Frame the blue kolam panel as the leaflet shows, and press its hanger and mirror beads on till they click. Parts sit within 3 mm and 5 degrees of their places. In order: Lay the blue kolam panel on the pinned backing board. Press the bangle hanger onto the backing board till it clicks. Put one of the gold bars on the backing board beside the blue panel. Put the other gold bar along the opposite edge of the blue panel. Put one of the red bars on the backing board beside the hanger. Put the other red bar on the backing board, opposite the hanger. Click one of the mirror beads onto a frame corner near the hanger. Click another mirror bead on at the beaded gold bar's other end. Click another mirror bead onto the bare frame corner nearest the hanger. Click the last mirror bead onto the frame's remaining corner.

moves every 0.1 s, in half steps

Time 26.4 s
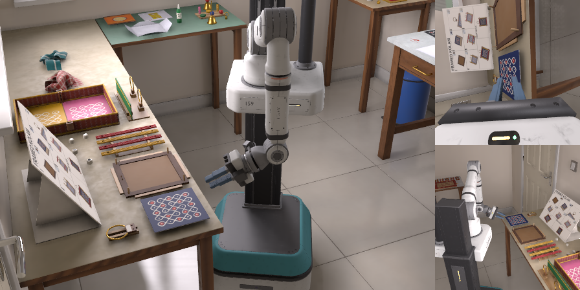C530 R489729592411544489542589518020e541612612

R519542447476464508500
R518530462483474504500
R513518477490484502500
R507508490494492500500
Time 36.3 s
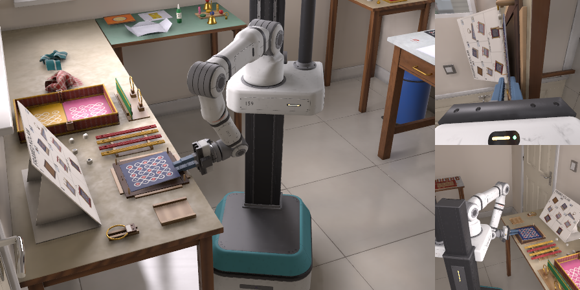C530 R459739633409514461513599505012e490651617

R494498497
R490498496
R490498496
R491500498
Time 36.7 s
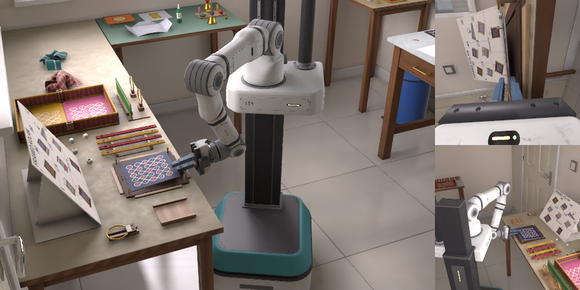C530 R457739633409514461513599505012e488650618

R494500497500500497507
R496498499503500494500
R499498499504500490500
R499500499508502480500
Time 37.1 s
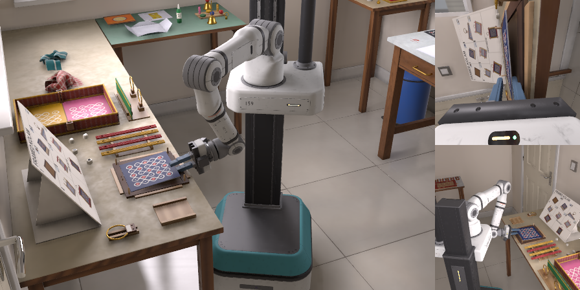C530 R456739632410520462518598507019e487647619

R500500497513502471500
R500498497516502461500
R501500499519502452500
R501502501518500457500
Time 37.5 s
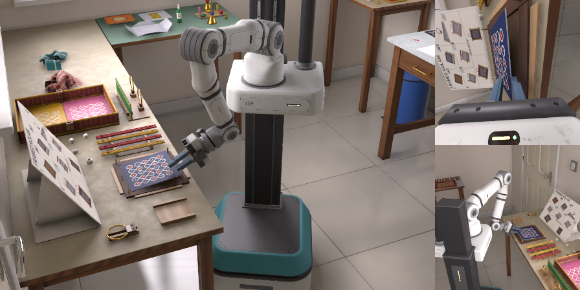C530 R456739632419549467546587518019e485627623

R501504501515500462500
R501504501510500474500
R503500500506500484500
R506500503
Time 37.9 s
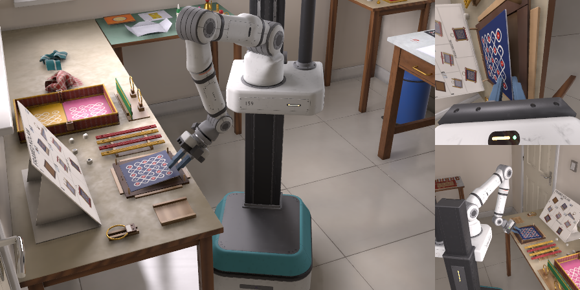C530 R457740632429564471559577523019e483614629

R506498503
R510498504501500499500
R512496505
R513498506
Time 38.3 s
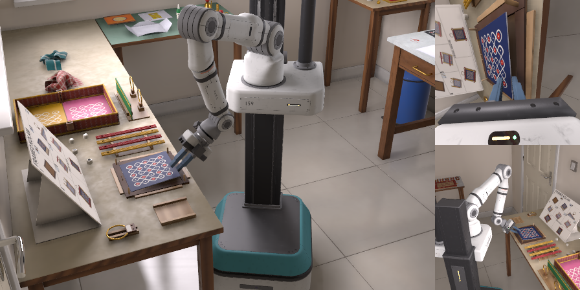C530 R459739633429565471560576524019e485613629

R512500505
hold
hold
hold
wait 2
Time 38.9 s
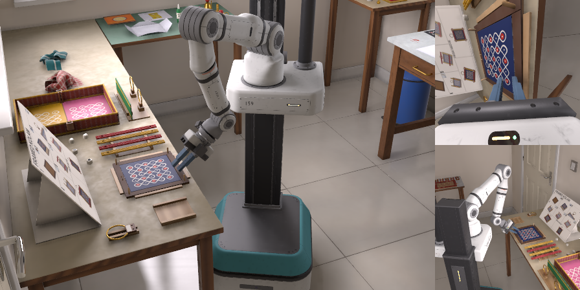C530 R460739634429565471560576524019e485613628

R507490495501500496528
R512478487502502489500
R511468467503510479500
R502464448504522471500
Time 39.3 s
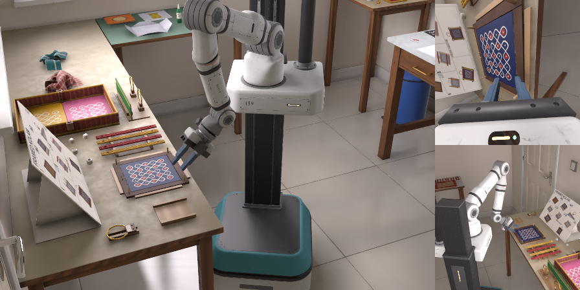C530 R462736630434570474567571523037e490604630

R484476431498536469500
R469490421491546471500
R461500418489550474500
R462500420489550474500
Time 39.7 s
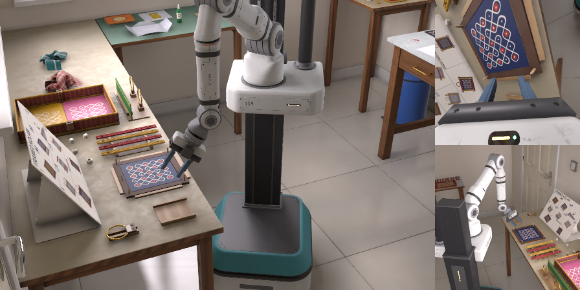C530 R457732615445583489583555497047e496593634

R467500427490546475500
R471500433492542479500
R473502440492538482500
R474502442492538482500
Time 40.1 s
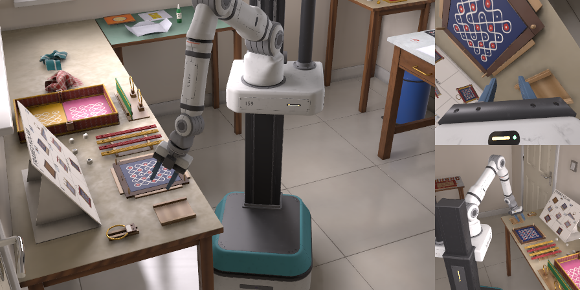C530 R450732599457590499585541467047e495596633

R473500440491540481500
R471500436492540479500
R469502426490544478500
R468502417489550474500
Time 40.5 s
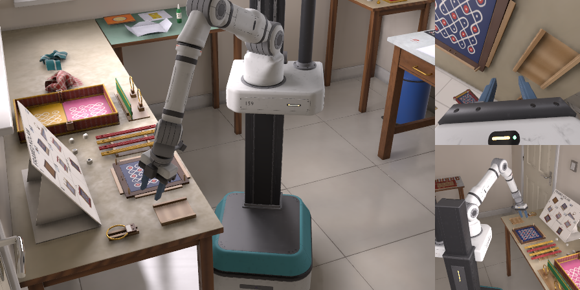C530 R444732585471596504576526441047e491603631

R466500412487552472500
R466498412487552472500
R469498418489548476500
R472500426491542481500
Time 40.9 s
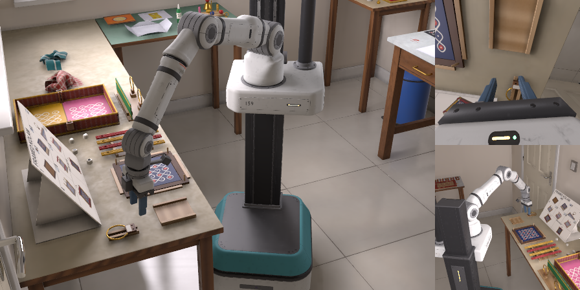C530 R437732567492600503552507415047e484619627

R476500446492532485500
R484498467494520492500
R492496482496510496500
R498498493
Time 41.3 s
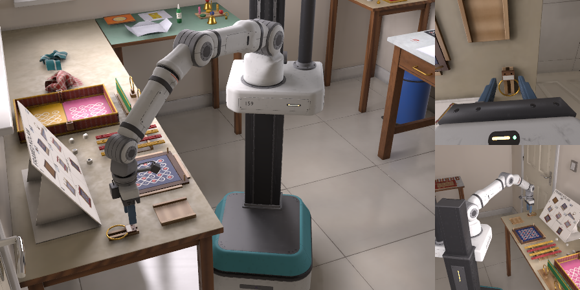C530 R434732558500600500538500407047e481630625

hold
hold
hold
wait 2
R501510501
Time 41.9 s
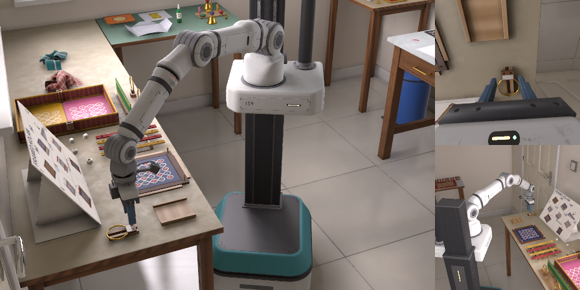C530 R433732558500600500537500407047e481630625

R501522501
R501536501
R501542501501498501500
R501536501
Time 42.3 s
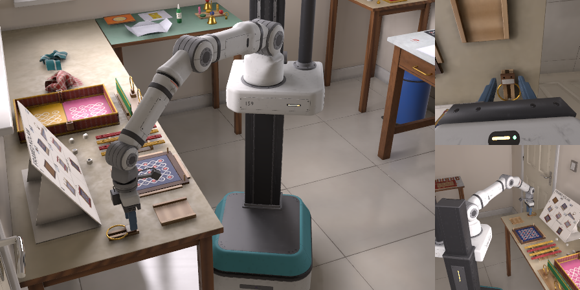C530 R434739559500600500538500407047e480635624

R500526500
R500512500
hold
hold
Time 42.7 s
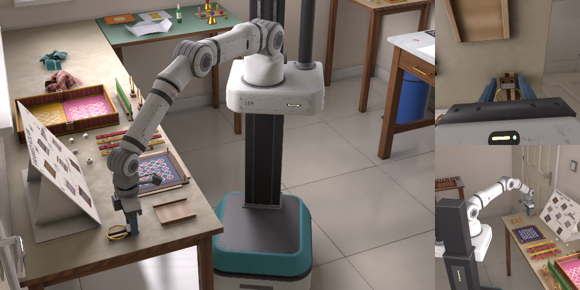C530 R434742559499600500538500408047e480637624

hold
hold
R500500500500500500460
R500500500500500500460
R500500500500500500460
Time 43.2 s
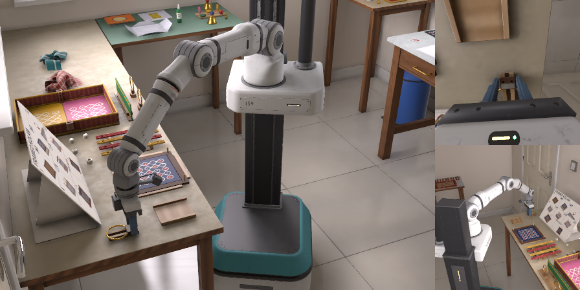C530 R434742558499600500538500408034e480637624

R500500500500500500463
hold
hold
R499492501
R499478501
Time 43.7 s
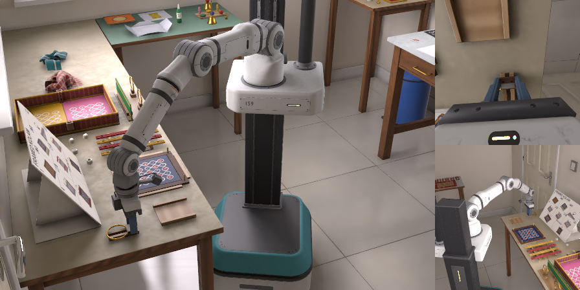C530 R434741559499600500538500408033e480637624

R495466520
R487464553
R475472590500500497500
R466486618
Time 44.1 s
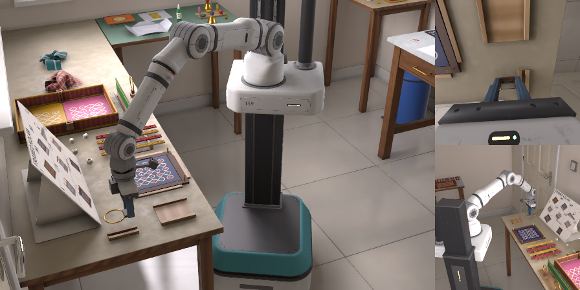C530 R430735572500600500538500408033e478625629

R464496632
R464498635
R464498635
R464500635500502500500
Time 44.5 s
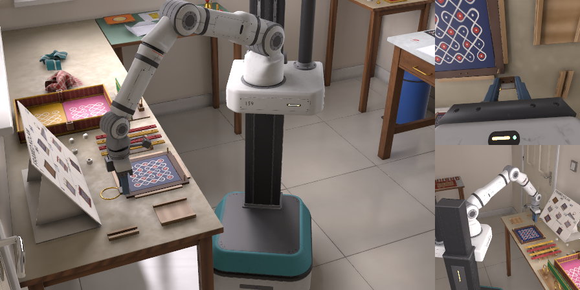C530 R422735600500600500538500408033e470612642

R467500626
R470498613
R476498589
R484500559
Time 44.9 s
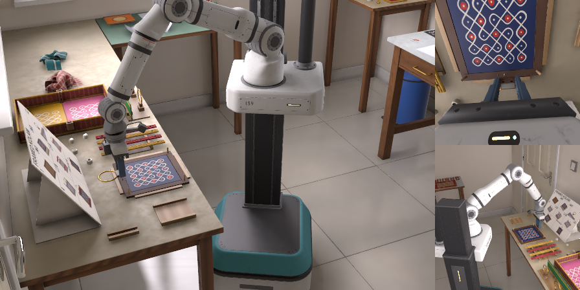C530 R416735622500600499537499407033e464605655

R492500530
R496500513
hold
hold
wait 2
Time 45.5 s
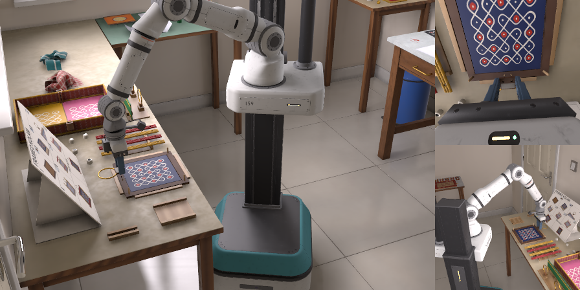C530 R415735625500600500537500407033e463605657

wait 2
R500508497
R500516497
R501522499
R501524499
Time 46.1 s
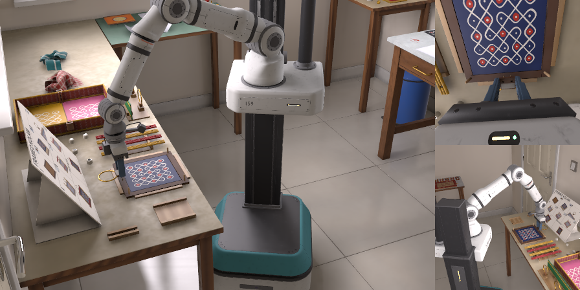C530 R415738625500600500537500407033e463607656

R500524500
R500524500
R500520500
R501518501
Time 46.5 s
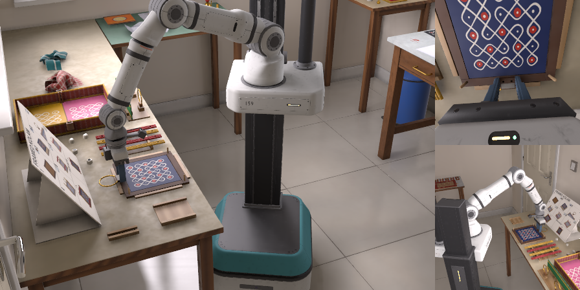C530 R415743625500600500537500407033e461611655

R503518500
R503522500
R503524500
hold
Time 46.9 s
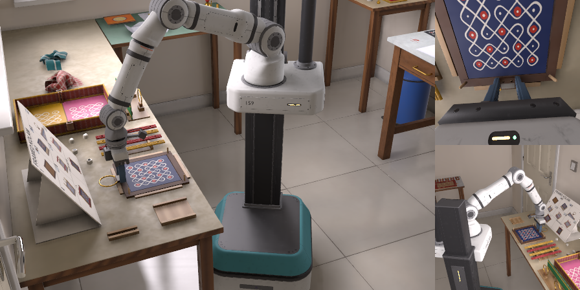C530 R415743625499600500537500407033e461611655

hold
R503526500
R503530500
R503532500
R503532500
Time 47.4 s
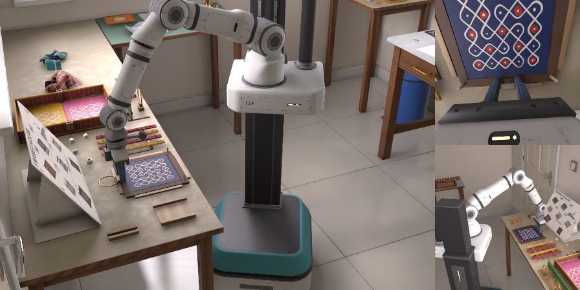C530 R415744625499600500537500407033e461612655

R503532500
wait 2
R503516500
R501500499501500499511
R501498499
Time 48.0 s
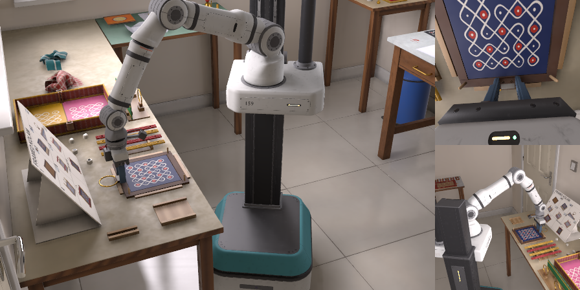C530 R415744625500600500537500407033e461611655

hold
hold
hold
hold
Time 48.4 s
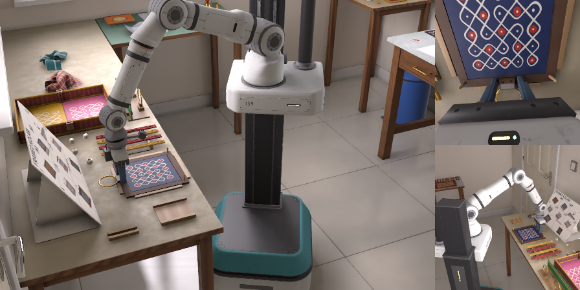C530 R415744624500600500537500407044e461611655

R499486501
R499470504500500500488
R503450524
R509442549
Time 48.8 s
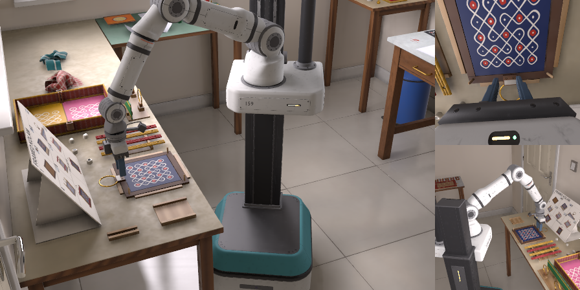C530 R415736628500600500538500407033e462606657

R514458589
R519484619
R519498634
R521500632
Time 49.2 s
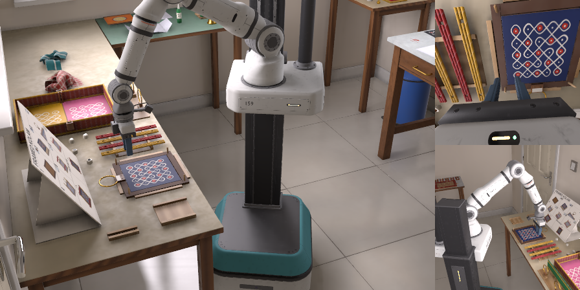C530 R419732653500600500537500407032e463595670

R521500619501502499500
R516500601
R511500572
R506500544500500500500
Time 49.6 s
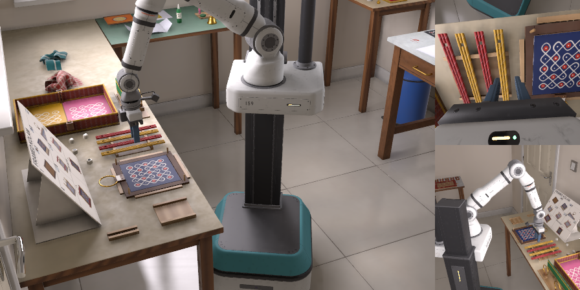C530 R422732672500600500537500407032e461591683

R504500520
hold
hold
hold
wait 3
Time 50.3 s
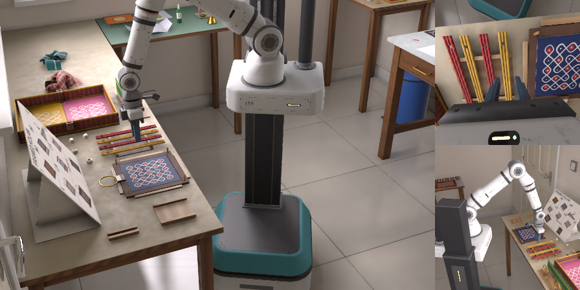C530 R422732673500600500537500407032e461591684

R491512498
R483524498
R479534497
R481538497
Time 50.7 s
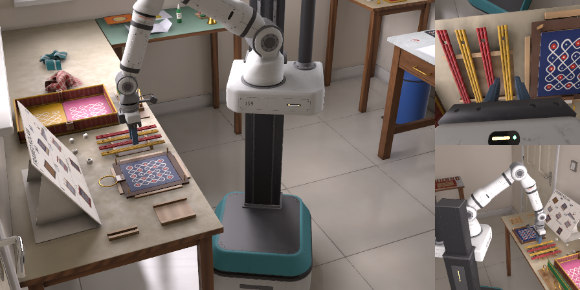C530 R419737673501600500537500407032e458595684

R490536496
R497528500
R500514500
R500504500
